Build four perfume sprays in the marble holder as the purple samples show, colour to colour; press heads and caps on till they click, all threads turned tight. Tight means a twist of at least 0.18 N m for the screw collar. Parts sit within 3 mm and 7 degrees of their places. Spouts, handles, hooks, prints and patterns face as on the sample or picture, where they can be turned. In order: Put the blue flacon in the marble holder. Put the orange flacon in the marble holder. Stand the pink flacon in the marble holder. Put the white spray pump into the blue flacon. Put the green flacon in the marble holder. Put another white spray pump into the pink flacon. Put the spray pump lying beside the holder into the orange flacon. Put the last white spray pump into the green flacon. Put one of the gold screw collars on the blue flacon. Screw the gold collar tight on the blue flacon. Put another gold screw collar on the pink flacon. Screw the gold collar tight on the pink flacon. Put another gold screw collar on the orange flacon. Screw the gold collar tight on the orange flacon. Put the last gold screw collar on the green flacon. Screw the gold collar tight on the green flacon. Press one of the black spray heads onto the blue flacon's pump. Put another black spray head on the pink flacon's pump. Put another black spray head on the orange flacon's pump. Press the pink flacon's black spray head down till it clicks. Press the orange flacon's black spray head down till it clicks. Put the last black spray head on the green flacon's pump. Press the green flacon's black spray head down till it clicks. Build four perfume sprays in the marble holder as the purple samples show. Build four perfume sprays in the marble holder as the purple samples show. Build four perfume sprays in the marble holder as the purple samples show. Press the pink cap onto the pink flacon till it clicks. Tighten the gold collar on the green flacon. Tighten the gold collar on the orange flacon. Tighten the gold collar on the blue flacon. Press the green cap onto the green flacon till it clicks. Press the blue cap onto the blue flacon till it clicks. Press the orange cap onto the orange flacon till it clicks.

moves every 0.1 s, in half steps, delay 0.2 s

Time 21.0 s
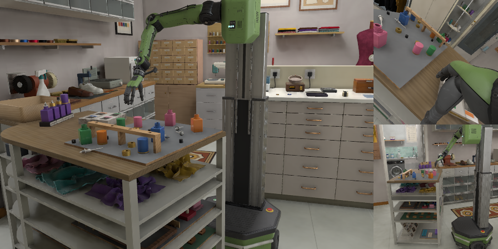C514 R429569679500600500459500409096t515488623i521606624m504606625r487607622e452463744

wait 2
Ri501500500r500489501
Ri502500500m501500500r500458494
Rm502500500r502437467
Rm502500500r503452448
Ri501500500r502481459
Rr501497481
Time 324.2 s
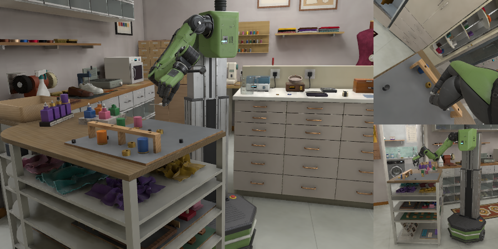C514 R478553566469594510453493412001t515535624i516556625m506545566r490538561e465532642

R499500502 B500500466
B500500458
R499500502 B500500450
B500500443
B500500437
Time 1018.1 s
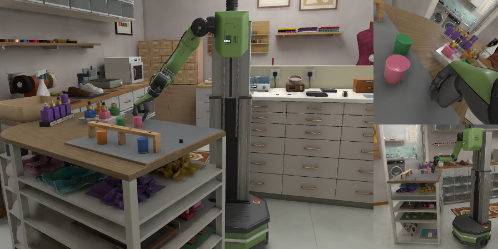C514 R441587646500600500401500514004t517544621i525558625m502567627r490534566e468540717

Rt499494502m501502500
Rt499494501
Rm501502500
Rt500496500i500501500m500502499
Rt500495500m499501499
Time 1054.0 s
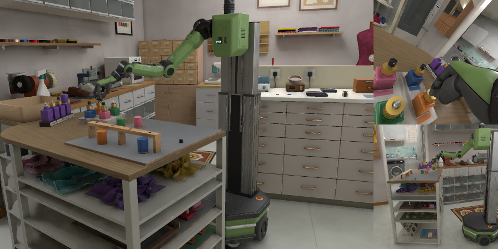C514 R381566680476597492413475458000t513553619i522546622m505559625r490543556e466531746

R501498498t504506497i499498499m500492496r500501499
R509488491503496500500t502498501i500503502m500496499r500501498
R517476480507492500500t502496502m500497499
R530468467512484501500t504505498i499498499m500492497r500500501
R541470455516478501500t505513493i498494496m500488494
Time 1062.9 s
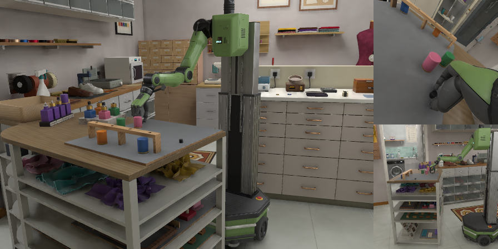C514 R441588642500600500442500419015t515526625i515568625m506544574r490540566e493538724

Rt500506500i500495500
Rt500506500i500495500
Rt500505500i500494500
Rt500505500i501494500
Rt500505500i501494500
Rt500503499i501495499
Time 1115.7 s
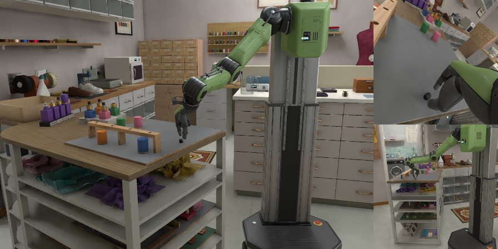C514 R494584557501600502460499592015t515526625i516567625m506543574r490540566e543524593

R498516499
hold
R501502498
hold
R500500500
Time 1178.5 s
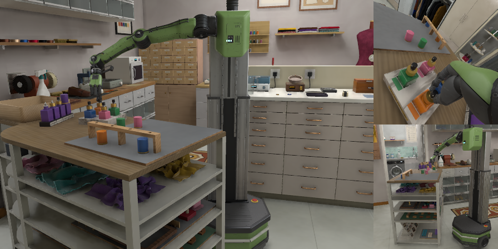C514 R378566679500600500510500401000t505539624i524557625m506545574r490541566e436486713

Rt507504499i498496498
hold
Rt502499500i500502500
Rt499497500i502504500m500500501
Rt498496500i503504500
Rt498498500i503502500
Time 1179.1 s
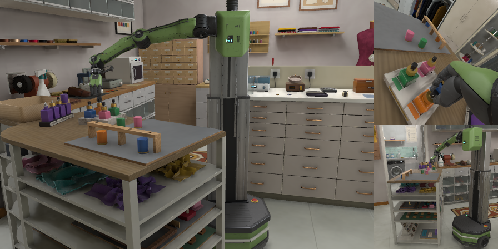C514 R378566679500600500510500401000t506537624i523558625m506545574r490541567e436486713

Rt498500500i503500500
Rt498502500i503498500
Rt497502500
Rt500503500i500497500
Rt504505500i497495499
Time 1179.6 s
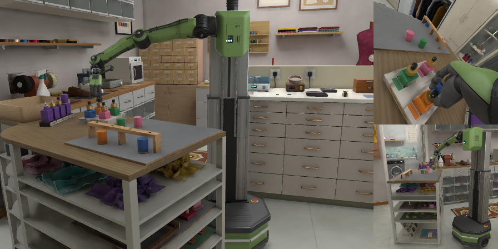C514 R378566679500600500510500401003t503535624i528561625m506545575r490541567e436486713

Rt506507500i495492499
Rt507505500i496494499
Ri497496499
hold
hold
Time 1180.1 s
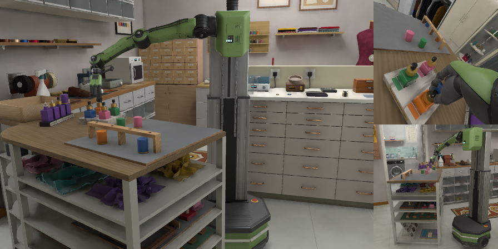C514 R378566679500600500510500401000t504539624i525556625m506545575r490541567e436486713

hold
Rt506504499
hold
Ri498496498
hold
Rt505506499
Rt502504499i500498499
Rt499499500i503502500
Rt498497500i504504500
Rt500496500i501504500
Rt504494500i497505500
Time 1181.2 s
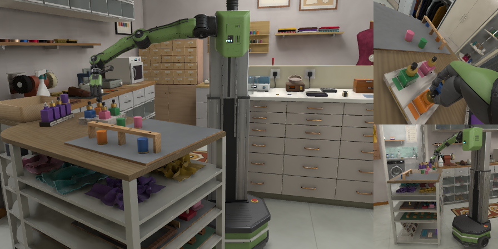C514 R378566679500600500510500401000t504538624i525558625m506545575r490541567e436486713

Rt508494500i492505500
Rt510496500i491504500
Rt499501500i501499500
Rt502499501i498499501m500499500
Rt503498500i496500500m500499499r500499499
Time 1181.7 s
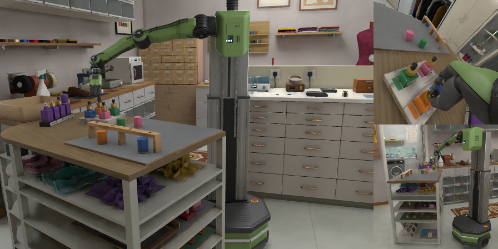C514 R378566679500600500510500401009t511531624i519565625m506545575r490541567e436486713

Rt505497500i496501500
R496488495501502498500t502495500i497503500
R490472486502504497500t501496500i499503500
R482460470502512497500
R475458456502522497500
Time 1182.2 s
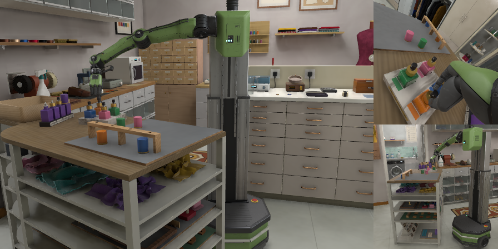C514 R378565679500600500510500400012t515528624i516565625m506544574r490540566e436486713

R472464446504528498500
R472476446503532500500
R474490453499532502500
R479498461498530503500
R483502469498526503500
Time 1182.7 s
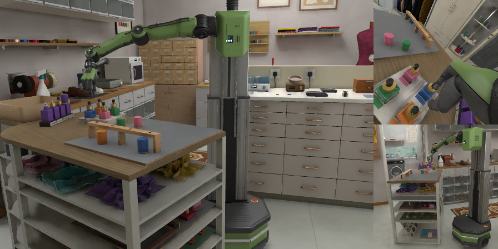C514 R372557669503600503491503400015t515525624i515567625m506544574r490540566e435481706

R487504474498522503500
R489506480498516503500
R493506485499512502500
R497504491499508502500
hold
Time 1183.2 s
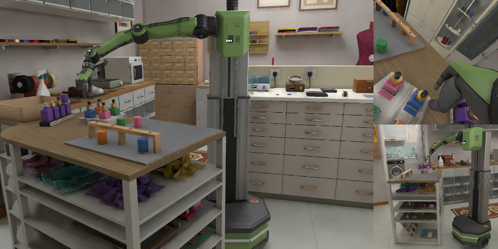C514 R368557660501600500470501405015t515525624i515567625m506544574r490540566e434479704

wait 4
R502500501
hold
hold
R502502501
R509510497500496500500
R518520495500494500500
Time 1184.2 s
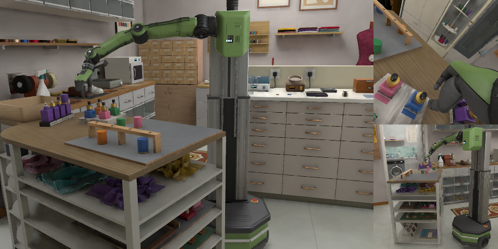C514 R367558659501600500467500406015t515525624i515567625m506544574r490540566e434479704

R519526494
R513528495500504500500
R507526497500510500500
R503522500500514500500
R500514500
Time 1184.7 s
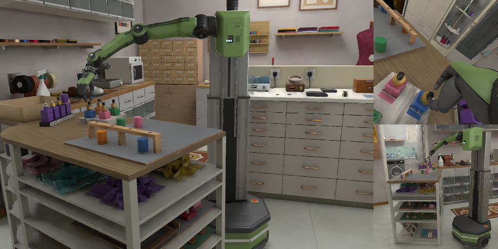C514 R370563658500600500468500405015t515525624i515567625m506544574r490540566e434480705

hold
R500500500
hold
hold
hold
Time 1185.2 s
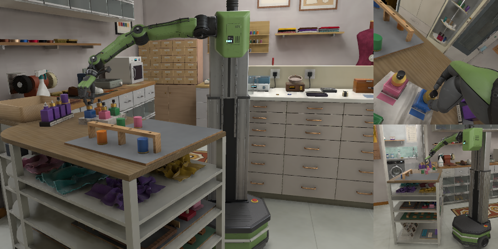C514 R371566658500600500462500407015t515525624i515567625m506544574r490540566e435481705

Rt500505500i500496500
hold
Rt500505500i500496500
Rt500504500i500496500
Rt500504500i500496500
Rt500504500i500495500
Rt500499500i501495500
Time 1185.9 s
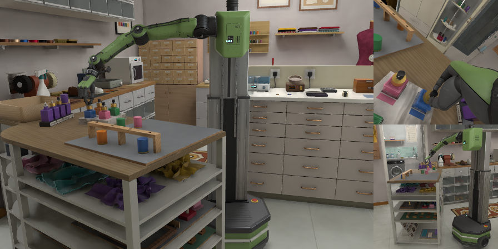C514 R371566658500600500462500407007t515531624i515563625m506544574r490540566e435481705

Rt500503499i500497499
Rt501506498i501495498m500500497r500500497
Rt501507498
Rt501508498i501494498m500500497r500500497
Rm500500497r500500497
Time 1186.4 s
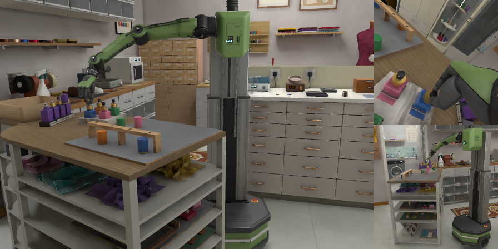C514 R371566658500600500462500407005t515532624i516560625m506544573r490540565e435481705

Rt500507499m500500497
Rt500506499m500500497r500501498
hold
hold
hold
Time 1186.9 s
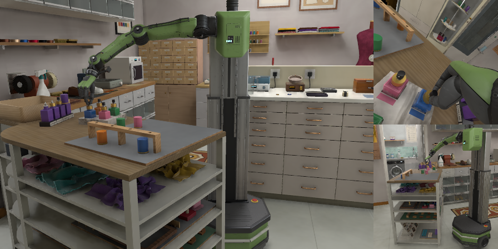C514 R371566658500600500462500407004t515533625i516560625m507544568r490541560e435481705

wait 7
Rm500500501r500500501
Rt500498500i500502500m500500502r500500502
Rt500495500i500505500m500500503
Rm500500503r500500502
Rt501497500r500500502
Ri499501500m500500502r500500502
Rt501500500r500500502
Rt501502500i500498500m500500502
Rt501506499i501494499r500500502
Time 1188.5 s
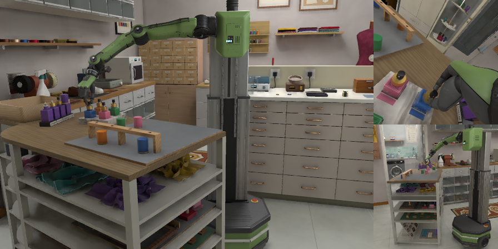C514 R371566658500600500462500407011t516528625i515564625m507544572r490541564e435481705

Rt500510499i501490499
Rt498509499i501491499
hold
Rt499507498i501493498m500501501
Rt499507498
Ri502493498
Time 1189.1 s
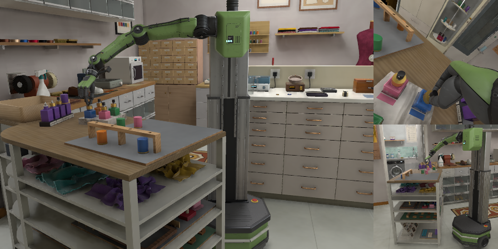C514 R371566658500600500462500407004t515533625i516560626m507545574r490541566e435481705

hold
Rt498508498
Ri502493497r500500501
hold
Rt499500500i501500500
Rt498498500i501502500
Rt498496500i502504500
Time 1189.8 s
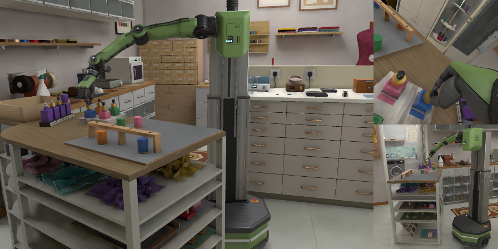C514 R371566658500600500462500407004t513533625i518559625m507545575r490541567e435481705

Ri501503500
Rt502497500i499503500
Rt504498500i497501500
Rt505499500i496501500
Rt503501500i497499500
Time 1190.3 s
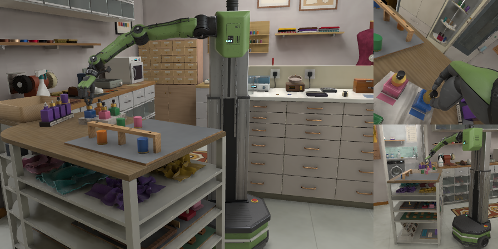C514 R371566658500600500462500407010t511529625i519564625m507545575r490541567e435481705

Rt501505499i499496499
Rt501509499i501492499
Rt500510498i501490498
Rt498508499i501492499
hold
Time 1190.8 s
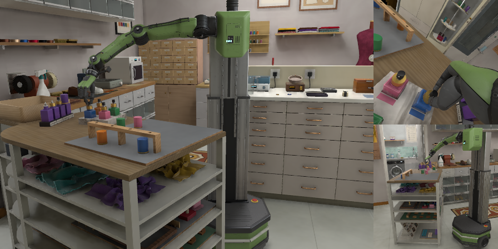C514 R371566658500600500462500407006t516532624i516561625m507545575r490541567e435481705

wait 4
Rt499507498i502493498
hold
hold
Rt501506498i501495498
Rt500500499i500500499
Rt500496500i500504500
Rt499496500i500504500
Rt500497500
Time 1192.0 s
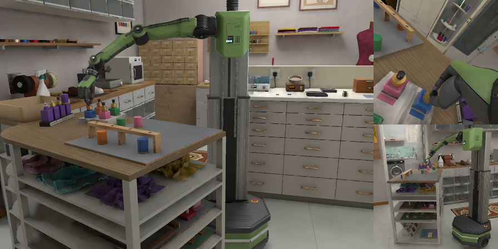C514 R371566658500600500462500407005t515532625i517560625m507545575r490541567e435481705

hold
Ri499501500
Ri500499500
Ri499500500
Rt501500500i499501500m499499500r500499499
hold
Rt501506500i500495500
Rt500506500i500495500
Rt500505500i500495500
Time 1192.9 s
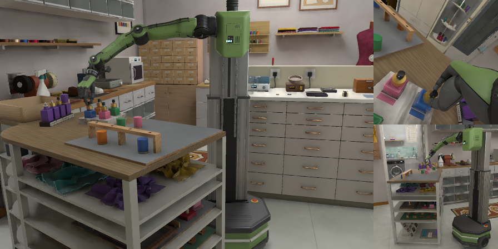C514 R371566658500600500462500407011t515529625i516564625m506544575r490541566e435481705

Rt500501500i500499500
Rt501506498i501494498m500500498r500500499
Rm500500497r500500497
Rt500508498i501493498m500500497
Rm500500497r500500497
Rm500500497r500500497
Rt501507498m500500497
Rm500500497r500501498
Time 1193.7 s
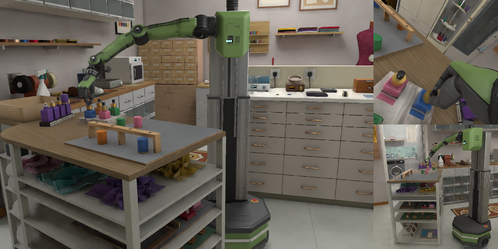C514 R371566658500600500462500407004t515533625i516560625m506544571r490540563e435481705

hold
hold
Rt501506499i501495499m500500499
Rt501505499
Rm500499500
hold
Rr500500501
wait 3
Rt501507498i501493498
Rt500501499i500499499m500500502r500500501
Rt500495500i500505500m500500503r500500502
Rm500500503r500500503
Rm500500502r500500503
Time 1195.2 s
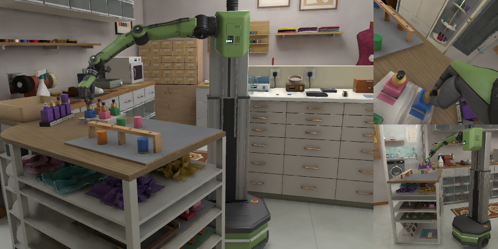C514 R371566658500600500462500407004t515533625i516560626m506544568r490541561e435481705

Rt501499500i499501500m500500502
Rm500500502r500500502
Rt501501500i499499500
Rt501505500i500495500m500500501
Rt501509499i501491499m500501501r500500501
Rt500510498i501490498
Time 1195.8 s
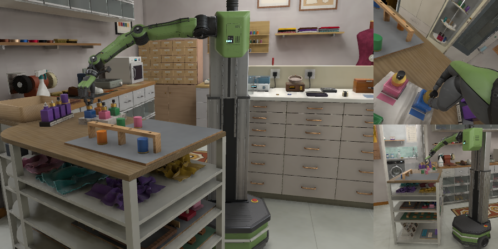C514 R371566658500600500462500407011t516529625i515564626m506544573r490541565e435481705

Rt498508498m500500501
Ri501493498r500500501
Ri502493498
hold
Rt498507498m500500501
Ri502492498
Rt498508499
hold
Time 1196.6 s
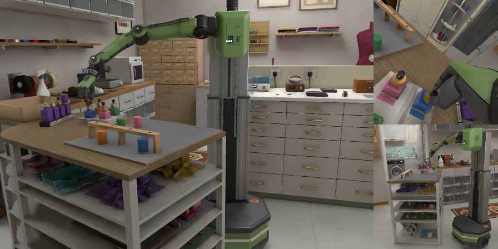C514 R371566658500600500462500407004t514533625i517560626m506544575r490541567e435481705

Ri502493498
Rt498499500i501502500
Rt498496500i502504500
Ri501504500
Rt500497500i499503500
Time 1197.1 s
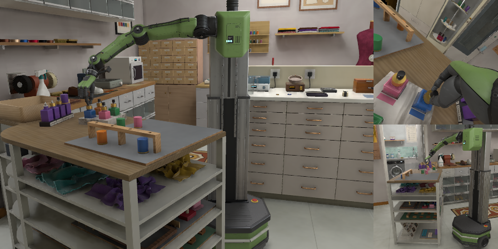C514 R371566658500600500462500407005t512532625i519560626m506544575r490541567e435481705

Rt503498500i497502500
Rt505499500i496501500
Rt504500499i497500499
Rt502503499i498497499
Rt501507499i500493499
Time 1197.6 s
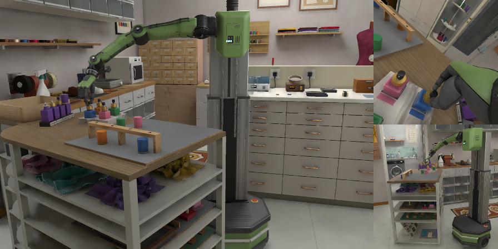C514 R371566658500600500462500407011t515529625i516564626m506544575r490541567e435481705

Rt501510499i501490499
Rt498508499
hold
Ri501493498
hold
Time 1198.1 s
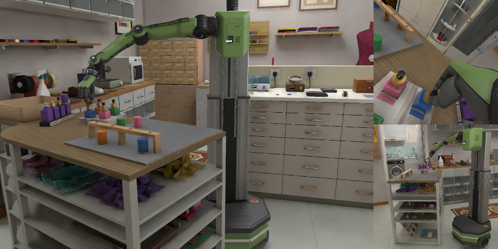C514 R371566658500600500462500407004t516533625i516560626m506544575r490541567e435481705

hold
Rt499507498i502493498
hold
hold
Rt499507498
Rt501507498i501494498
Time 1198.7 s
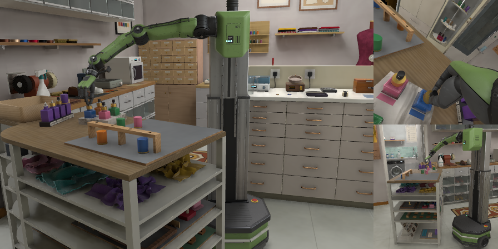C514 R371566658500600500462500407004t515533625i516559626m506544575r490541567e435481705

Rt500502499i500499499
Rt499497500i500504500
Rt499495500i500505500
hold
Rt500498500
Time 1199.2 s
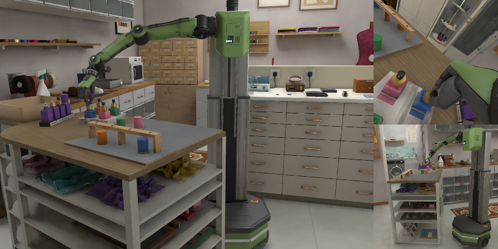C514 R371566658500600500462500407007t515531625i517562626m506544575r490541567e435481705

hold
Rt501500500
Rt501500500
Ri498500500m500500499r500499499
hold
Rt500505500i499496500
Rt500507500i500494500
Rt500507500i501493500
Ri501493500
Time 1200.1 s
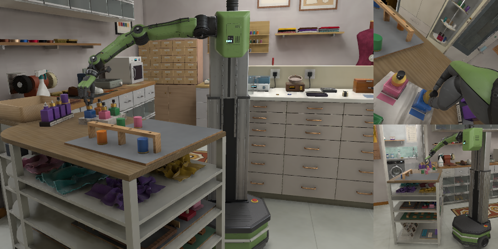C514 R371566658500600500462500407008t515531625i515563626m506544574r490540566e435481705

Rt500505498i501495498
Rt500508497i501493497m500500497r500500497
hold
Rm500500497r500500497
Rt501507498m500500497r500500497
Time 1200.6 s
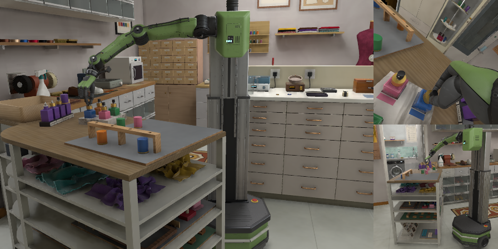C514 R371566658500600500462500407004t515533625i516560626m506544572r490540564e435481705

hold
Rm500500497r500501498
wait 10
Rt501506499m500500501
Rt500499500i500501500m500500502r500500502
Rt500495500i500505500m500500503
Rt497496500i503504500r500500503
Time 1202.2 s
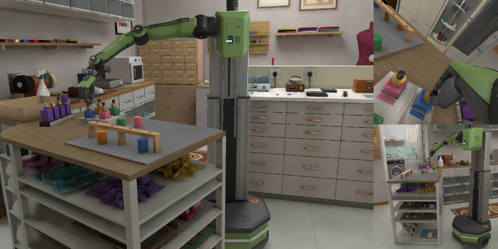C514 R371566658500600500462500407004t515533625i516560626m506544568r490541560e435481705

Rt492499500i507501500m500500502
Rt489504500i510497500m500500502r500500502
Rt490506500i510495500m500500502r500500502
Rt495506500i505494500
Rt501507499i499493499m500500501
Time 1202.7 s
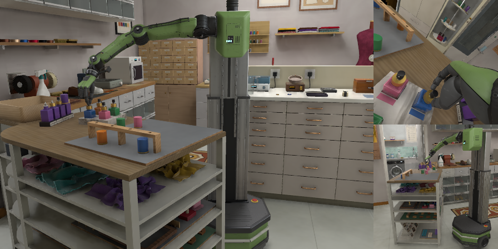C514 R371566658500600500462500407006t505532625i525562626m507544572r490541564e435481705

Rt506508499i496492498r500500501
Rt507507499i496493498m500501501
Rt506504500i497496499
Rm500500501r500500501
hold
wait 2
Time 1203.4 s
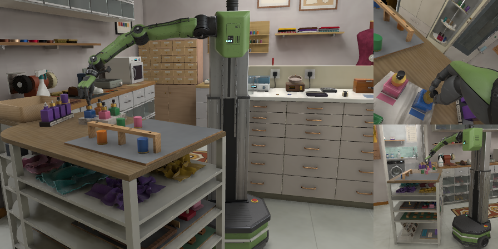C514 R371566658500600500462500407000t505538625i525556626m506545574r490541566e435481705

hold
Ri498495498
Rt506504499
Rm500500501
Rt502503499i499497499
Rt498500500i502501500
Rt496497500i504503500
Rt499496500i502504500
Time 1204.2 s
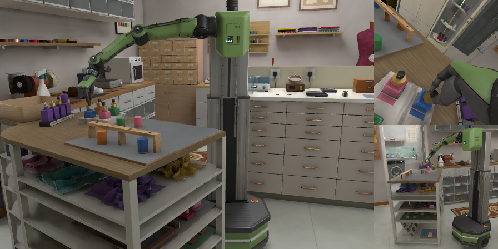C514 R371566658501600500462500407000t506537625i524556626m506545575r490541566e435481705

Rt503495500i497505500
Rt508495500i492505500
Rt510496500i490504500
Rt499500500i501500500
Rt501500500i498500500m500499499
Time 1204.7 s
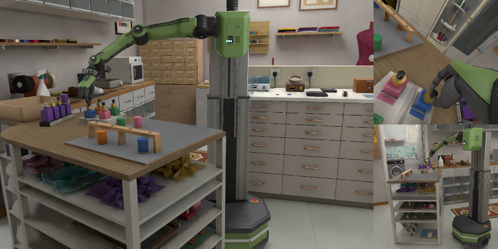C514 R371566658500600500462500407007t507532625i523562626m506545575r490541566e435481705

Rt504499500i497501500r500499500
hold
Rt503500500i497499500
R500490500501498498500t501496500i499503500
R500476500501492496500
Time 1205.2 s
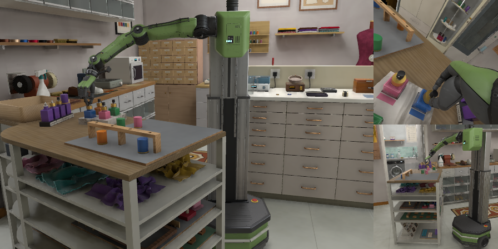C514 R371566658500600500462500407010t514530625i517565626m506544574r490541566e435481705

R500474500
hold
R503496500500498500500
hold
hold
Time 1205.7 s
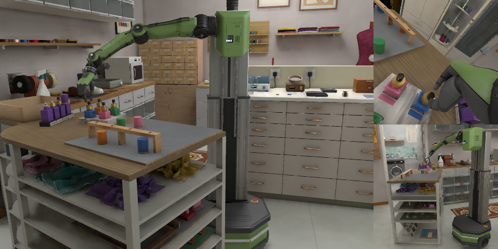C514 R370562658502600500466501406015t515526625i516567626m507544574r490540566e434480704

R500494500
R500482500e500484500
R500464500e500468500
R502450501e500456497
R503440500e500450497
